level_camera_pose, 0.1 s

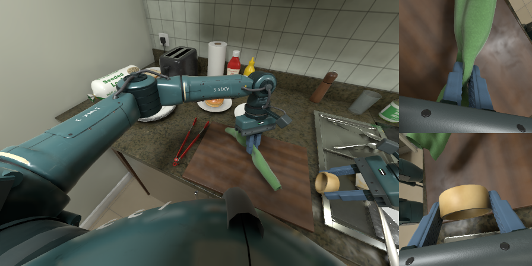R 363 394 168, -67 72 19, 39 12 91, 62. L 176 386 285, 8 95 -30, -96 -1 -28, 10. Base. Camera 495, 0 73 68, 100 0 0
R591598292433572519539512591062 L544596321508595470404499472010 B500500500

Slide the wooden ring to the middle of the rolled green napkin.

R589600290422553533551523583057 L546596320512595471409499459007
